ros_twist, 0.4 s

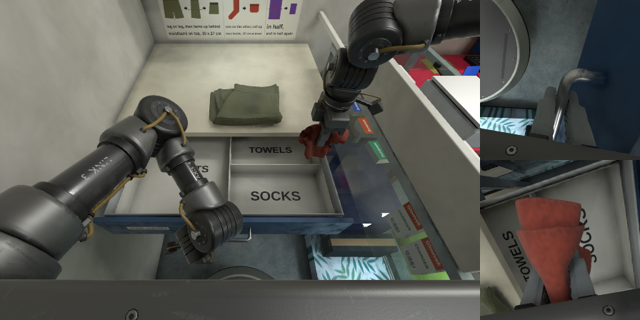R 507 -227 263, -2 0 -100, -100 8 2, 18. L 284 94 44, 23 1 -97, 97 1 23, 12. Base. Head 0 54. Camera 124 1 696, 58 0 -81, 0 -100 0

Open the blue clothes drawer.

right_twist: {linear: {x: 0.000, y: 0.000, z: 0.000}, angular: {x: 0.00, y: 0.00, z: 0.00}}
right_gripper: {position: 0.013}
left_twist: {linear: {x: -0.010, y: 0.000, z: 0.003}, angular: {x: -0.01, y: 0.01, z: -0.01}}
left_gripper: {position: 0.000}
cmd_vel: {linear: {x: 0.000, y: 0.000}, angular: {z: 0.000}}
head: {pan: 0.00, tilt: 0.00}
